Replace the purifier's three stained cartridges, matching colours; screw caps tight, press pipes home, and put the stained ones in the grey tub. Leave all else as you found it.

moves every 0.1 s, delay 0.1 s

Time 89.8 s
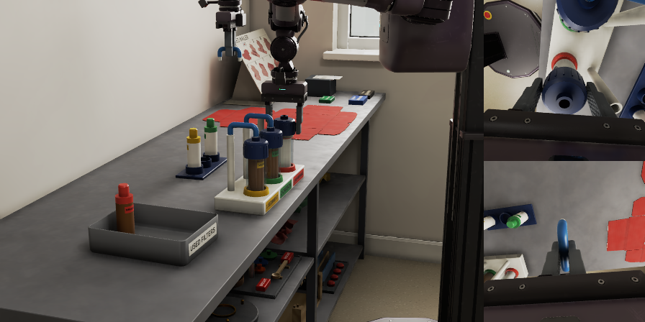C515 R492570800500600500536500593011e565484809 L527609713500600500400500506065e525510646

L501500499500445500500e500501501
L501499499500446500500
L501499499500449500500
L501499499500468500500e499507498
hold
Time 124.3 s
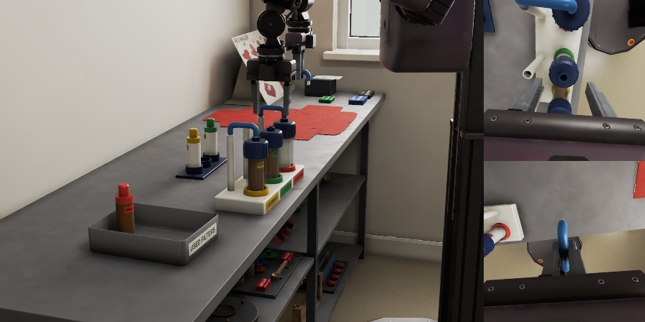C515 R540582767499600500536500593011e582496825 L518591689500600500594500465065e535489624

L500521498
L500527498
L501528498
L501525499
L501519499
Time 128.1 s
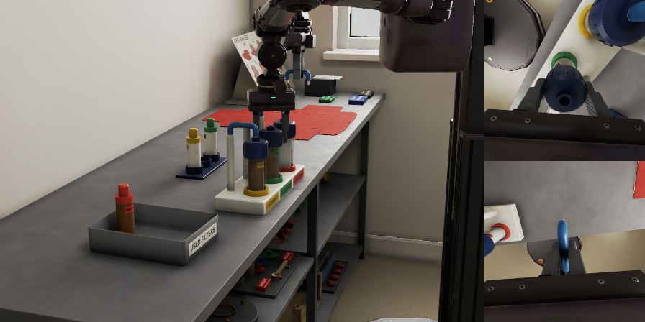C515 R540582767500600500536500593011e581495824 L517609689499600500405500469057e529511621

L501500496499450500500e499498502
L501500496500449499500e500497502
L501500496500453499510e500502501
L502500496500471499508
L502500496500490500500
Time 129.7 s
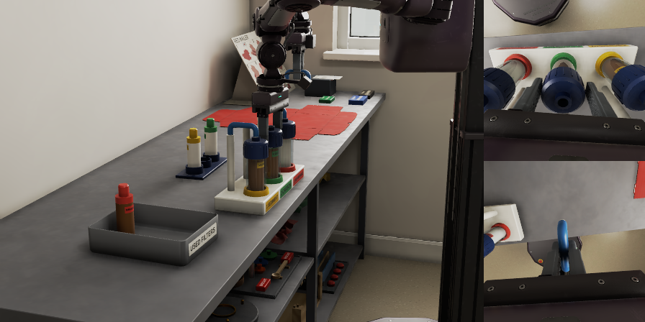C515 R540582767500600500536500593011e582495824 L517609688500600500439500421065e529510621

L501499499500555500500
L501499499500555500500
L501499500500555500500e500488507
L501499499500555500500
L501499499500555500500
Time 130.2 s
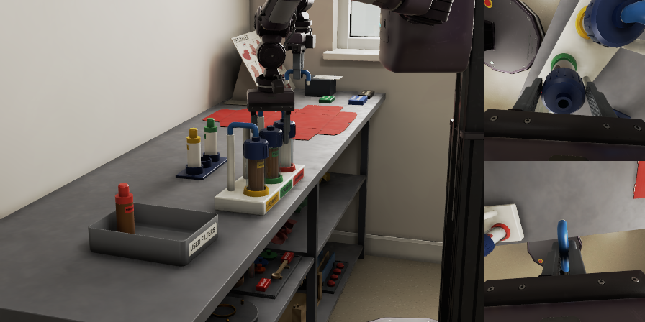C515 R540582767499600500536500593011e582495824 L517609688500600500401500514065e530503624

L502500499500555500500e501487509
L501500499500555500500
L501499499500554500500
L501499499500554500500e502486510
L500499500500555500500
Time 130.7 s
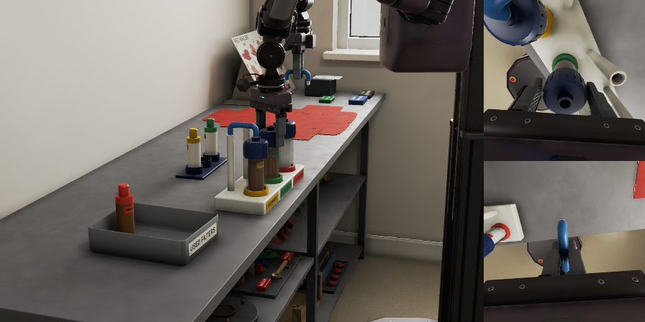C515 R540582767500600500536500593011e582495824 L517609688500600500462500592065e530496629

L501499499500555500500
L501499499501555500500e501497503
L501500499500555500500e499503498
L501500499500555500500e499502500
L501499499500554500500e499501500
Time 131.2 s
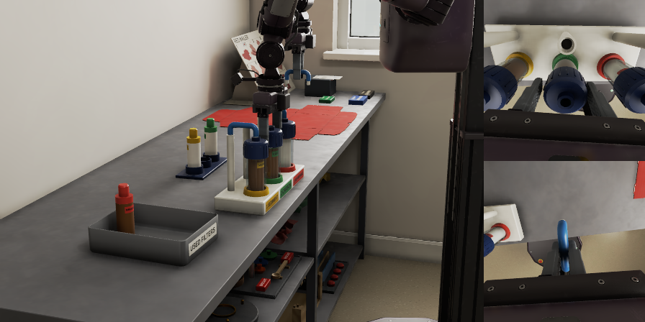C515 R540582767499600500536500593011e582495824 L517609688500600499561500579065e531493631

L501499499500554500500
L501500499500555500500e500500500
L501500499500555500500e500501499
L501499499500555500500e499503499
L501499499500555500500
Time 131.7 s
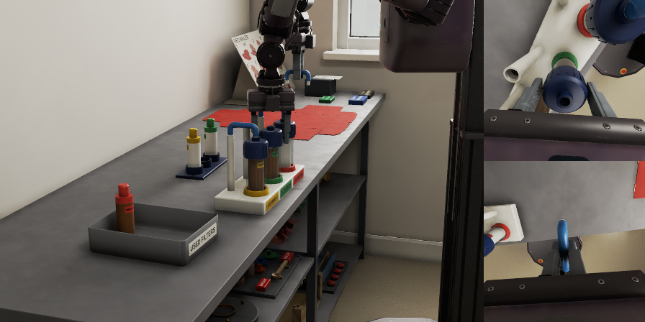C515 R540582767499600500536500593011e582495824 L517609688500600499599500487065e531493631

L501500499500555500500e499502499
L501499500500555500500
L501499499500551499500
L501499499500531500500
L501500499500511500500
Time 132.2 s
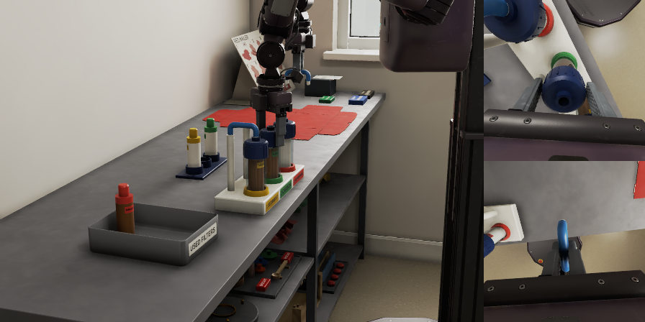C515 R540582767500600500536500593011e582495824 L517609688500600500544500410065e532490633

L501500499
L501500499500499500484
L501499499
L501499499
hold
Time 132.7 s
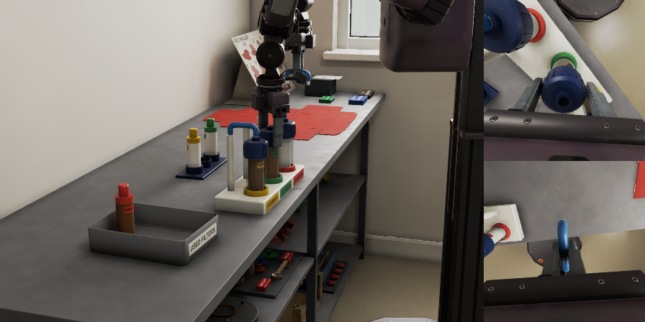C515 R540582767500600500536500593011e582495824 L517609688500600500541500409065e532490633

hold
hold
hold
hold
L501500498500477500490
L501499498500454500500
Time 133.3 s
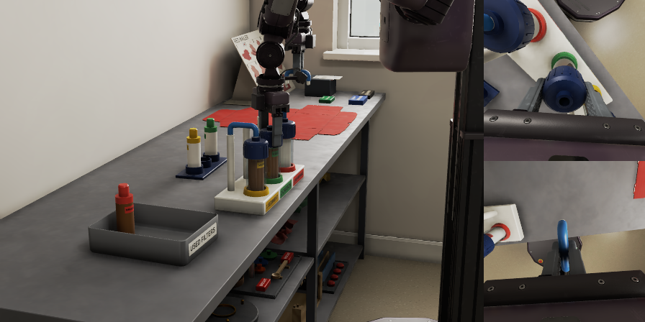C515 R540582767499600500536500593011e582495824 L517609688500600500553500415057e531491632

L501499498500446500500
L501499498500445500500
L501499499500445500500
L501499499500445500500
L500499499500445500500
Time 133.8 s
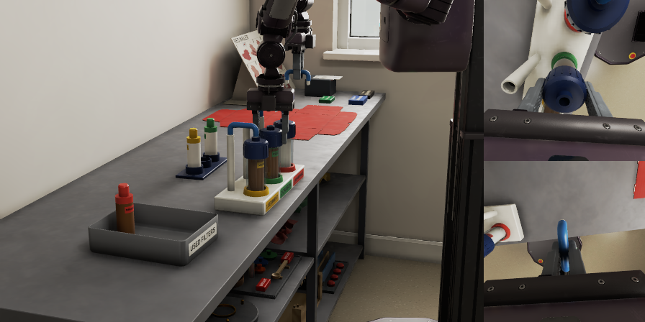C515 R540582767499600500536500593011e582495824 L517609688500600500600500504057e530500626

L500499499500445500500e499511494
L500499499500445501500
L500499499500445501500
L500499498500445501500
L499499498500445501500e499511496
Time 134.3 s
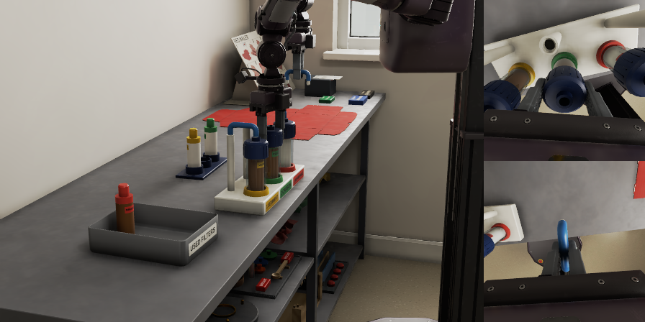C515 R540582767499600500536500593011e582495824 L518609688500600500547500588057e529507623

L499499498500445501500
L499499498500446501500
L499499498500445501500e500506498
L499499497500445501500e500498502
L499499497500445501500
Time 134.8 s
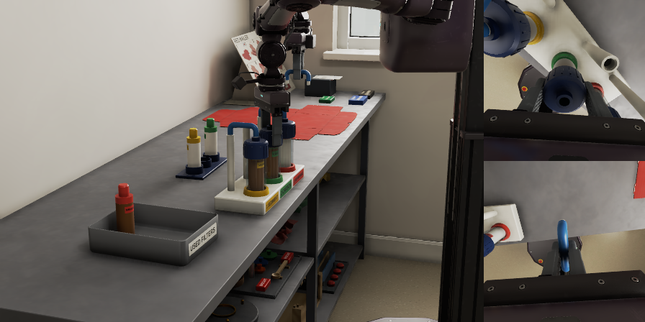C515 R540582767499600500536500593011e582495824 L518608689500600500447500585057e529511621

L499499497499445500500e499497503
L499499497499445500500e499496503
L500499497499445500500e499500502
L500499496499445500500e500497501
L500499496499445500500e500499500
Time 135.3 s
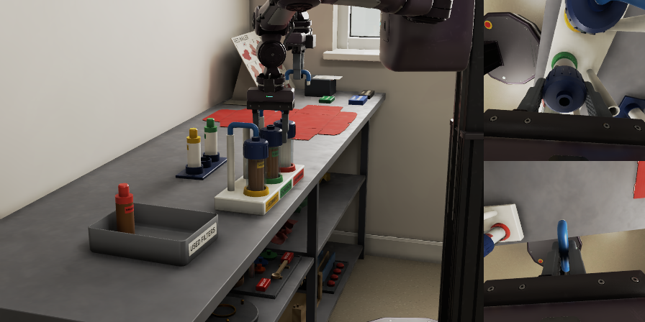C515 R540582767500600500536500593011e582495824 L517608689500600500400500497057e529510621

L500499496499445500500e500499500
L501499496499445500500e499499503
L501499496500445500500e500503500
L501500497500449500510e499507500
L501500497500469500508
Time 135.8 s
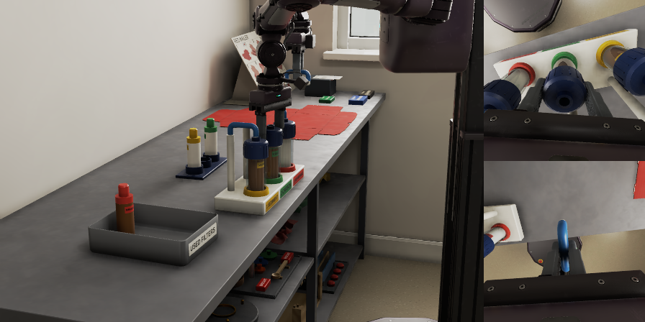C515 R540582767500600500536500593011e582495824 L517608689500600500451500413057e529512621

L501500497500489500500
hold
hold
hold
L502499500500504500500
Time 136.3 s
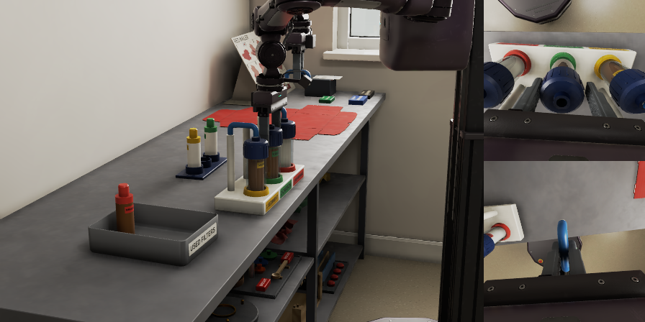C515 R540582767500600500536500593011e581494824 L517608688500600500460500408065e529513620

L502499500500523500500
L501499500500544500500
L501499499500554500500e500489506
L501499499500555500500
L501499499500555500500
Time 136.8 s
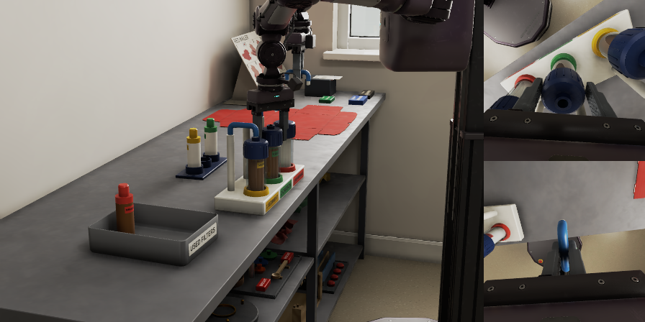C515 R540582767499600500536500593011e582495824 L517608688500600500407500462065e529508622

L501499499500555500500e500487507
L501500500500555500500
L501500500500555500500
L501499499500554500500e501487507
L501499499500554500500
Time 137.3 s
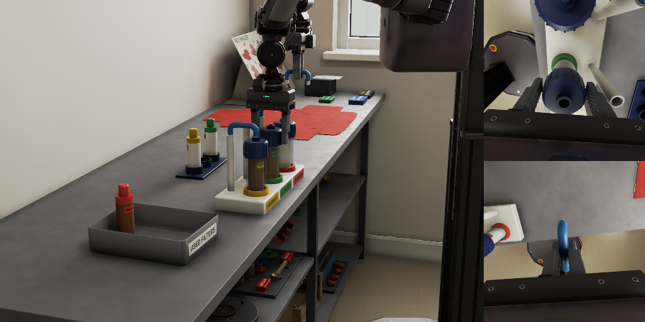C515 R540582767500600500536500593011e582495824 L517608688500600499421500561065e530501625

L501499499500555500500
L501500499500555500500e502486509
L501500499500555500500
L501499499500555500500
L501499499501555500500e503486509
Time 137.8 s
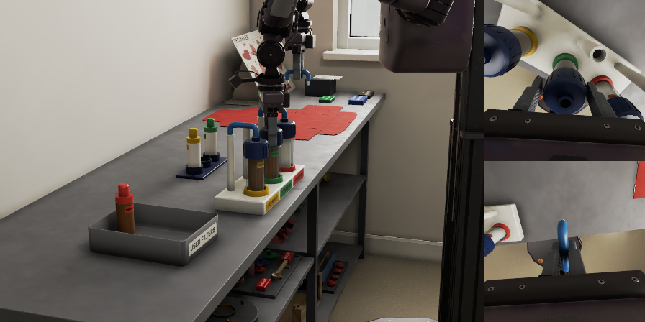C515 R540582767499600500536500593011e582495824 L517608688500600499514501599065e531494630

L500499499500554500500e501494504
L501499499500554500500e499501501
L501500499500555500500e499503499
L501500499500555500500
L501499499500555500500e500501500
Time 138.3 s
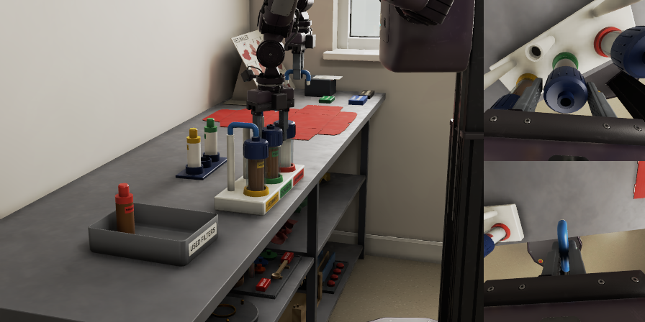C515 R540582767500600500536500593011e582495824 L517609688500600500592500538065e531492631

L501498499500555500500
L501500499500555499500e499502500
L501500499500555500500e499502500
L501500499500554500500e499502500
L501499499500555500500
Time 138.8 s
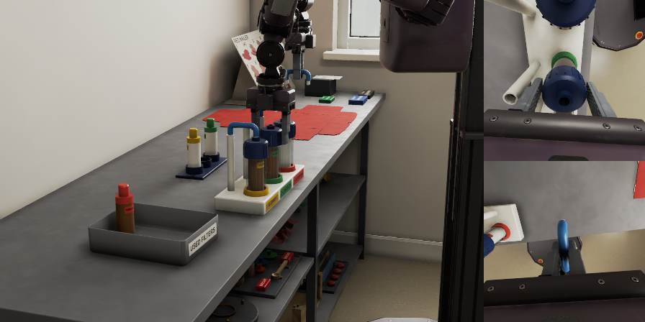C515 R540582767499600500536500593011e582495824 L517608688500600500579500439065e531492631

L501499499500551500500
L501499499500532500500
hold
hold
L501500499500500500484
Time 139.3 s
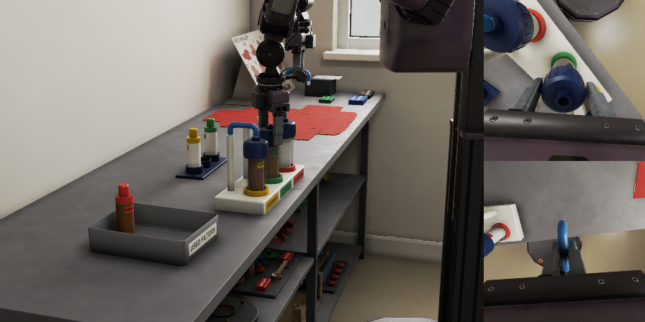C515 R540582767500600500536500593011e582495824 L517608688500600500541500409065e532489633

hold
hold
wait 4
L501499498500500500491
hold
hold
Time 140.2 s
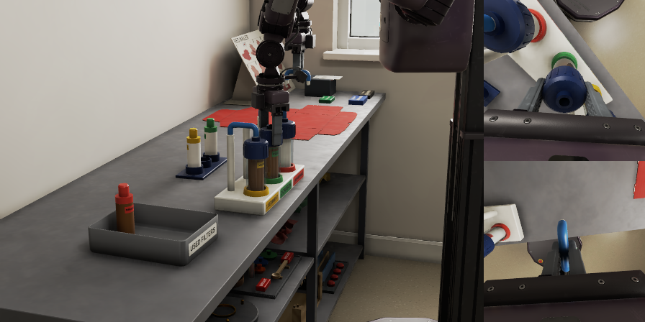C515 R540582767500600500536500593011e582495824 L517608688500600500541500409057e532489633

L501499498500476500500
L501499498500453500500
L501499498500446500500
L501499498500446500500
L501499498500445500500
